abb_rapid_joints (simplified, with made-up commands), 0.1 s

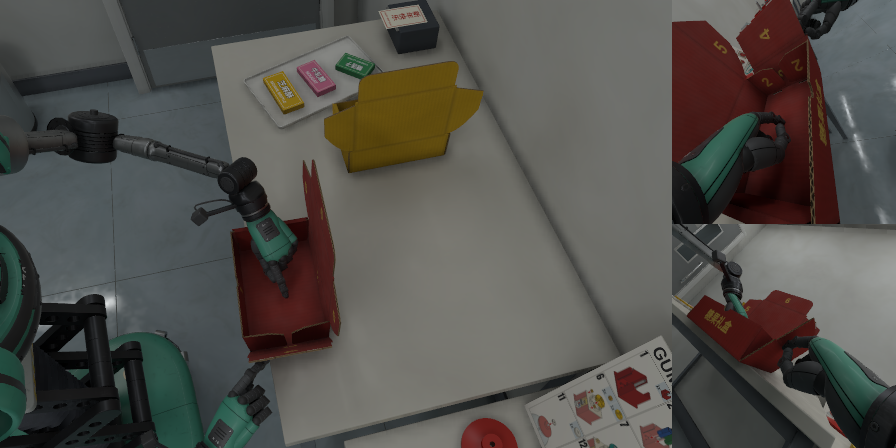R joints -26 40 -2 113 -4 26 34, 426 -204 801, 72 45 -53, 45 29 85, 0, tips 32 78 94, 28 107 123, 5 40 64, -10 37 59, -22 38 55. L joints 52 32 -53 91 72 -62 -33, 516 33 787, 2 -5 -100, -30 95 -5, 0, tips 33 -78 95, 29 -110 122, 6 -40 64, -10 -37 58, -22 -38 55. Torso joints 219. Base. Camera 450 -546 1842, 18 51 -84, 94 -33 0
T_ROB_R: MoveAbsJ [-26.0,40.3,-1.9,113.5,-4.3,26.3,34.5], v10, fine, tool0;
T_ROB_R: g_MoveTo 0.0;
T_ROB_R: Set_thumb [32.3,78.4,94.4];
T_ROB_R: Set_index [28.1,106.8,122.5];
T_ROB_R: Set_middle [5.3,40.3,64.2];
T_ROB_R: Set_ring [-9.7,37.4,58.6];
T_ROB_R: Set_little [-22.0,37.5,54.7];
T_ROB_L: MoveAbsJ [51.9,32.1,-53.2,91.2,72.0,-61.6,-32.7], v10, fine, tool0;
T_ROB_L: g_MoveTo 0.0;
T_ROB_L: Set_thumb [32.7,-78.3,94.5];
T_ROB_L: Set_index [28.7,-109.7,121.7];
T_ROB_L: Set_middle [5.8,-39.8,64.2];
T_ROB_L: Set_ring [-9.9,-37.3,58.2];
T_ROB_L: Set_little [-21.9,-37.7,54.8];
Set_torso [219.5];
Set_base [0.0,0.0,0.0];

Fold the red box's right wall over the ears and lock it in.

T_ROB_R: MoveAbsJ [-18.5,54.3,-6.3,114.7,-2.6,23.2,44.1], v600, fine, tool0;
T_ROB_R: Set_thumb [32.2,78.3,94.4];
T_ROB_R: Set_index [29.1,112.8,119.5];
T_ROB_R: Set_middle [5.3,39.5,64.2];
T_ROB_R: Set_ring [-9.7,37.4,58.5];
T_ROB_R: Set_little [-21.2,37.2,54.9];
T_ROB_L: MoveAbsJ [52.6,31.2,-54.8,90.0,70.2,-62.8,-31.8], v80, fine, tool0;
T_ROB_L: Set_thumb [32.6,-77.9,94.0];
T_ROB_L: Set_index [29.5,-104.1,123.3];
T_ROB_L: Set_middle [5.8,-39.9,64.1];
T_ROB_L: Set_ring [-10.0,-37.4,58.2];
T_ROB_L: Set_little [-21.2,-37.0,55.4];
Set_base [-0.1,0.0,0.0];
